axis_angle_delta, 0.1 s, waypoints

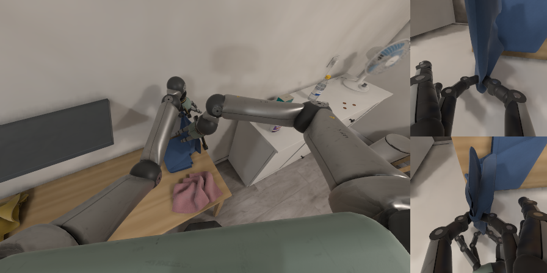R 589 -4 222, 55 20 -81, -34 94 0, 4, tips 0 -18 144, 23 78 145, 0 4 143, -23 87 141. L 716 47 228, 30 -4 -95, -31 94 -13, 1, tips 0 14 143, 23 -88 141, 0 -5 145, -23 -78 145. Base. Head -6 52. Camera 131 -9 768, 61 -6 -79, -10 -99 0

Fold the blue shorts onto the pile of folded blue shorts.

right position: -0.2 0.0 -1.0; rotation: -0.47 0.01 0.88 0.7; gripper: 0.0; thumb: 0.0 2.4 -1.2; index: 0.0 0.0 0.0; middle: 0.0 -3.0 -2.0; ring: 0.0 0.0 0.0
left position: -0.2 0.2 -1.0; rotation: 0.52 -0.78 -0.36 0.1; gripper: 0.1; thumb: 0.0 -2.2 -1.1; index: 0.0 -0.1 0.0; middle: 0.0 3.1 -2.2; ring: 0.0 -0.1 0.0
base: 0.0 -0.1 0.0
head: 0.9 -0.8
